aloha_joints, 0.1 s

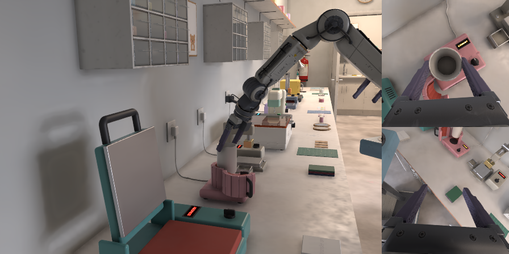R joints 3 3 129 57 62 50, 587 -22 333, 6 74 -68, 100 0 9, 80. L joints 51 36 102 43 23 110, 671 572 188, 47 16 -87, 32 -95 -1, 68. Torso joints 822. Camera -390 1199 501, 89 -41 -19, -42 -91 -2
[0.896, 0.620, 1.773, 0.752, 0.397, 1.920, 0.85, 0.054, 0.057, 2.255, 0.989, 1.081, 0.867, 1.00, 0.822]

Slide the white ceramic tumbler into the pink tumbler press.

[0.898, 0.685, 1.790, 0.907, 0.342, 1.753, 0.73, 0.054, 0.057, 2.256, 0.989, 1.081, 0.866, 1.00, 0.822]
